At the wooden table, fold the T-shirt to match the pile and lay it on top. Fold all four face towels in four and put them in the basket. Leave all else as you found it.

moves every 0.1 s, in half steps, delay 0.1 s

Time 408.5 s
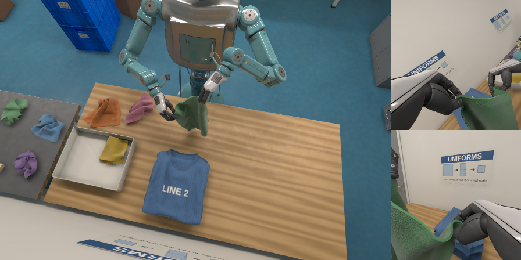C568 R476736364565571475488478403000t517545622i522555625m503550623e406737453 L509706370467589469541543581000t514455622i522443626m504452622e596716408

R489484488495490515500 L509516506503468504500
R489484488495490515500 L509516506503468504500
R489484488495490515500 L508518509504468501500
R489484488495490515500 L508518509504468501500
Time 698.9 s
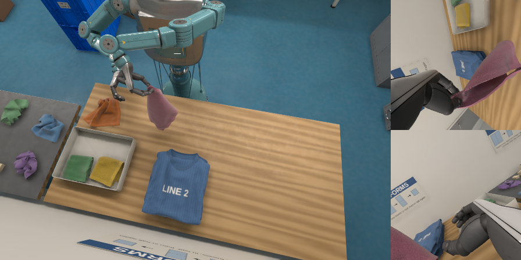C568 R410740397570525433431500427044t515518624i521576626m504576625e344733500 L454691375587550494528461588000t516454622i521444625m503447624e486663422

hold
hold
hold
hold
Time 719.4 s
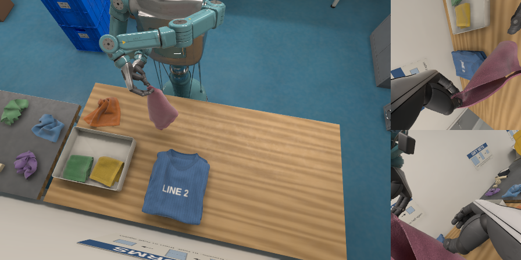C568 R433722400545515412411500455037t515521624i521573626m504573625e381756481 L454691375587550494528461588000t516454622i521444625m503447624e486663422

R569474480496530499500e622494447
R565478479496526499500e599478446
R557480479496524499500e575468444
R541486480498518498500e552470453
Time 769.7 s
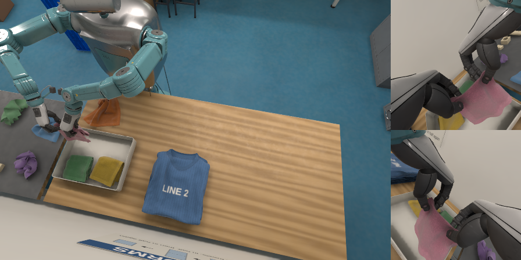C568 R333737352519598500500500400004t519540623i522559625m504558624e281688435 L353737347485599507538500593007t513461623i522440625m504438625e439665366

R500504500e500520500 L500504500e507526493
R500518498e499564496 L500518500e519586472
R500538498e501602494 L500538498e523640463
R500550498e503616493 L501550496e516660468
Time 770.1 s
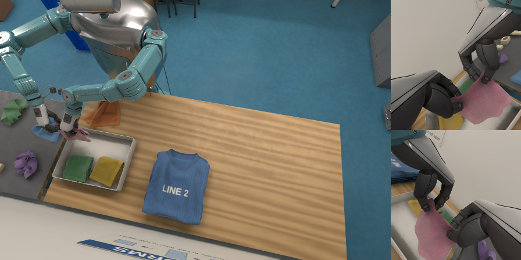C568 R333738352519598500500500400004t519539623i522559625m504558624e281694435 L353738348485599507538500593007t513461623i521440625m504438625e441672363

R498546498500500500500e507610493 L500546498500500500500e508656480
R500536502e508600490 L500536502e500646490
R500518502e512580489 L502520502e494626499
Re511548494 L502506500e491582506
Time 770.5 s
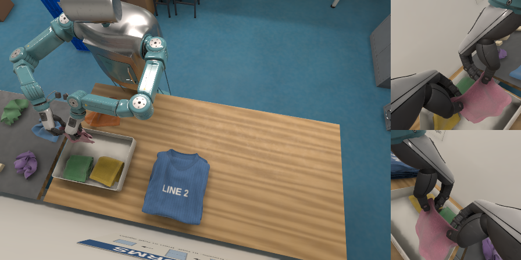C568 R333748351519598501500501400004t519539623i522559625m504558624e282718434 L353748347485599507538499593007t513461623i521440625m504438625e443705358

Le495534505
L500498502
hold
hold
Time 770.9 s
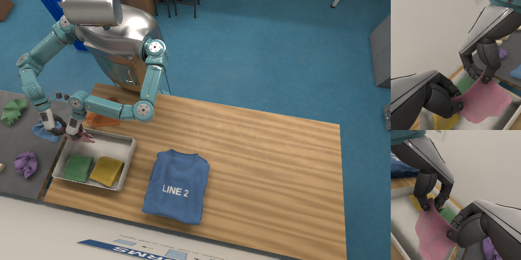C568 R333748352519598501501500400004t519539623i522559625m504558624e283724433 L353748347485599507538499593007t513461623i521440625m504438625e442716359

hold
hold
hold
hold
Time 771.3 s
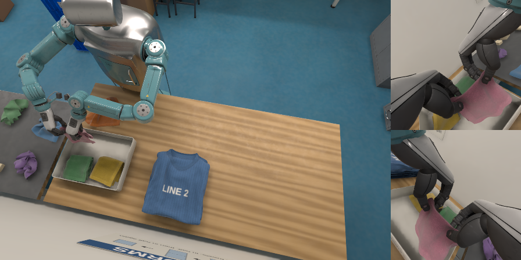C568 R333749352519598501501501400004t519539623i522559625m504558624e283724433 L353748347485599507538499593007t513461623i521440625m504438625e442716359

hold
hold
hold
hold
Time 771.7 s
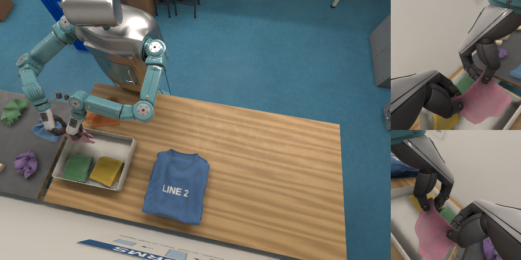C568 R333749351519598501501501400004t519539623i522559625m504558624e283724433 L353748347485599507538499593007t513461623i521440625m504438625e442716359

hold
hold
hold
hold
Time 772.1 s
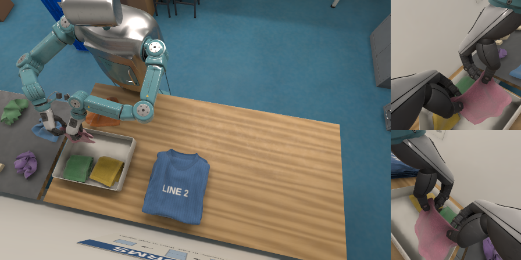C568 R333749351519598501500501400004t519539623i522559625m504558624e283724433 L353748347485599507538499593007t513461623i521440625m504438625e442716359

hold
hold
hold
R501504506 L503504505
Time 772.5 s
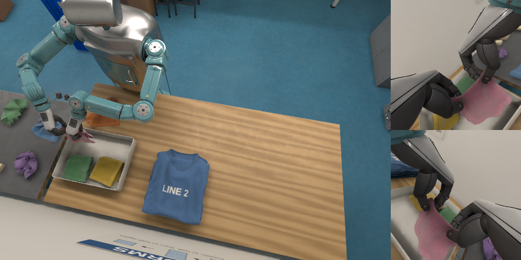C568 R333749351519598501500501400004t519539623i522559625m504558624e283724433 L353748347485599507538499593007t513461623i521440625m504438625e442716359

R502508512 L505510513
R506514519498500502500 L506516521498500500500
R507520523 L509520525
R507524525 L509524525
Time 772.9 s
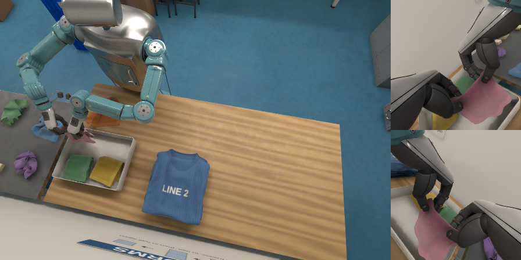C568 R334750354518598500500500400004t519539623i522559625m504558624e283725434 L354750350485599507538500593007t513461623i521440625m504438625e442717359

R505526526500500502500 L507528525
R505528526 L505528526
R505530524 L505530526
R502530518502500500500 L503530518502500500500
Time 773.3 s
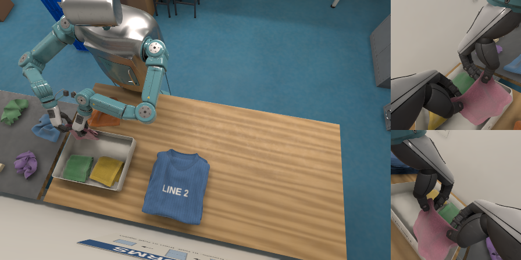C568 R335756359517599500501500400004t519539623i522559625m504558625e281728438 L355756355484599506538500593007t513461623i521440625m504438625e443721360

R499530506504500499500 L502530508504500499500
R498528490506500499500 L500528490506500499500
R495526476508500498500 L497526474508500498500
R494526469510500498500m500495498 L496526468510500498500
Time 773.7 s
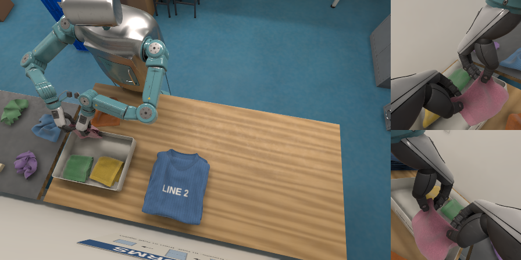C568 R335762361518598502500502400004t519539623i522559625m504558624e282730440 L356762357485598509538498592007t513461623i521440625m504438625e444724361

R492526469510500498500 L493524467510500498500
R492524471510500498500 L494524469510500498500e498498500
R494524471508500498500 L496524470510500498500
R495522473508500498500i499489496 L497522472508500498500
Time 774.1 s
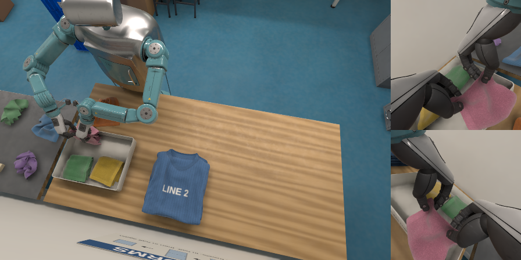C568 R334767355519598510501510400004t519539623i522559625m504558624e285731435 L354768351486598516538490592007t513461623i521440625m504438625e444725361

R494520479506500501500 L497520476506500499500
R495514485504500501500 L497514482504500501500
R496510489504500499500 L498508488504500501500
L500504492
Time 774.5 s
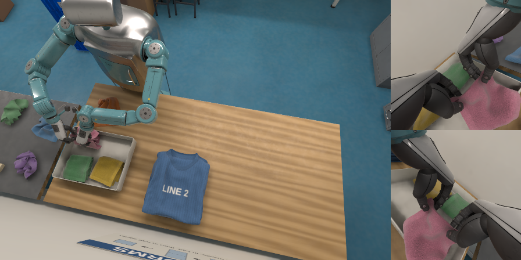C568 R333772350519597514501514401004t519539623i522558625m504558624e288732431 L353772346487597521538486591007t513462623i521440625m504438625e443726361

Rt498515494
hold
hold
hold
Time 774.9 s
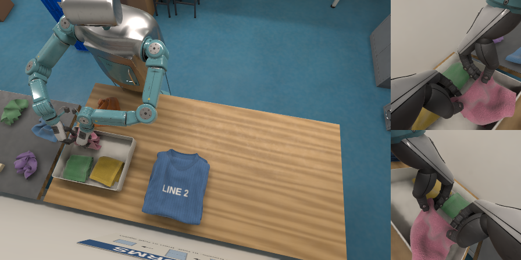C568 R333772349520597515501515401004t519539623i522558625m504558624e289732430 L353772345487597522538485591007t513462623i521441625m504438625e443726362

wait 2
R497502495 L498502492502500498500
R495506487502502500500 L499506486
R494512479504504499500 L497510476504502499500
R495514474506504501500 L497514472506504499500
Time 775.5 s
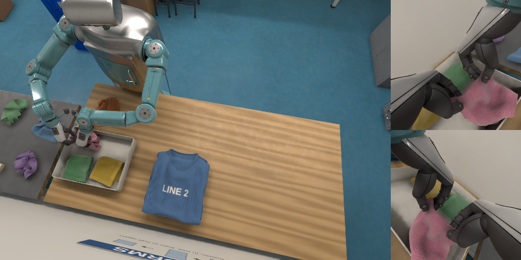C568 R333773348521597516500516401004t519539623i522558625m504558624e290732429 L353773344488597522539484591007t513462623i521441625m504439625e442726362

R495516473506504501500 L496516468508504498500
R493516473506504499500 L496516468506504499500
R493518475506504499500 L496516468505504497500
R493518475506506499500 L496518468505504497500
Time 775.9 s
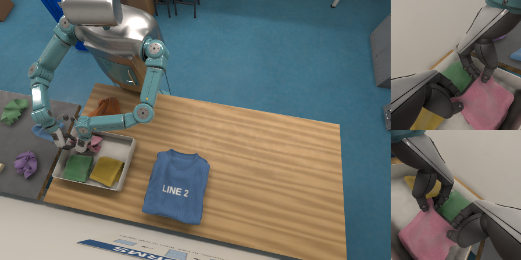C568 R332777342522596520497521402004t519539623i522558624m504558624e294731424 L352777338490596528541479589007t513462623i521441625m504439625e440727362

R493518475504506499500 L496518470504504499500
R493518475504506499500 L496518470504504499500
R493518477504506499500 L496518470504506499500
R493516477504506499500 L494516469504506499500
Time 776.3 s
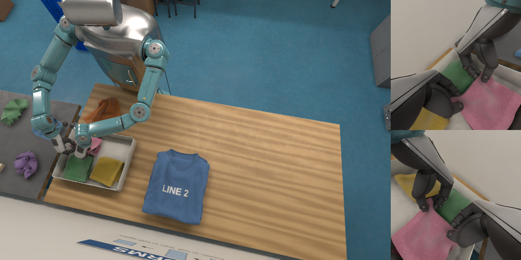C568 R331781337524594523494525403004t519539623i522558624m504558624e299731420 L351781332492595532544475586007t514462623i521441625m504439625e435727363

R493516475504506499500 L494516469504506499500
R493514473504506499500 L495514466504506499500
R493512475502506502500 L496512468502504500500
R494510479502506502500 L497508472502504500500
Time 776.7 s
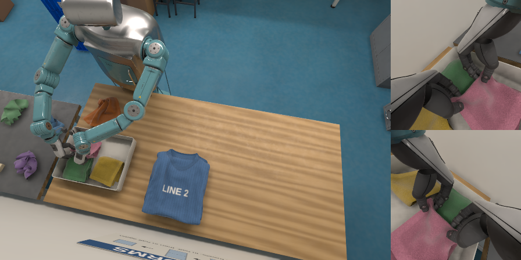C568 R330784332526593525490528405004t518539623i522558624m504558624e305730415 L350784326494593535548472583007t514462623i521441625m504439625e428726366

R495508485 L498506480
R496504489500504500500 L499504484500502498500
L500502490500502498500
hold
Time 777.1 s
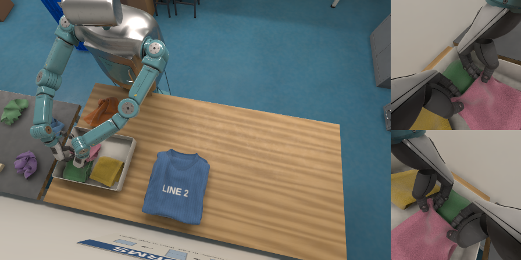C568 R329785329526593525487529405004t518539623i522558624m504558624e310729412 L349785322496593536549471582007t514462623i521441625m504439625e421724368

hold
hold
R498504498 L501502496e500492500
R496508499 L501504496e500490498
R498508500 L501506496e498494500
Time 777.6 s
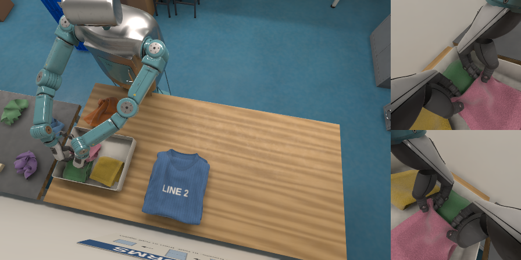C568 R329785329526593524487529405004t518539623i522558624m504558624e310729412 L349786322496593536550471582007t514462623i521441625m504439625e420723368

R498508500 L501506496498500502500e500498500
R498508500 L501506496e500498500
R498508500 L503506495e498500500
hold
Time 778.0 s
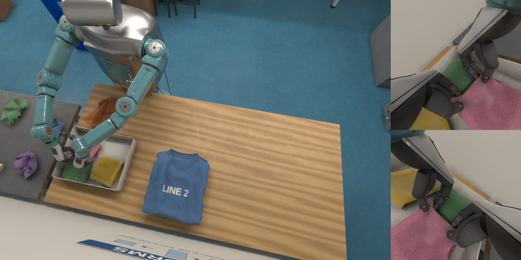C568 R329787328526593524487529405004t518539623i522558624m504558624e311729412 L349787322495593536550472582007t514462623i521441625m504439625e420722368

hold
hold
R498502500 Lt503485495
Rt499511497i499492498m501497499 Lt503486495i499509497m500506498
Rt498500500i499499500m500501500 Lt503487495i499508497
